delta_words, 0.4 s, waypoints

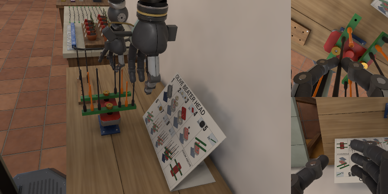R 20 269 431, -1 100 1, -30 -1 95, 34, tips 0 -26 145, 23 25 147, 0 26 147, -23 25 147. L -99 459 832, -6 100 6, 67 9 -73, 1, tips 0 11 145, 23 -86 142, 0 -8 147, -23 -84 143. Base. Camera 746, 4 59 81, 100 -8 0

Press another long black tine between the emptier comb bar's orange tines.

R right 0 open 1t500500500i500501500m500500500r500499500 L down 2 open 1t500501500i500500500m500499500r500500500 B500500500
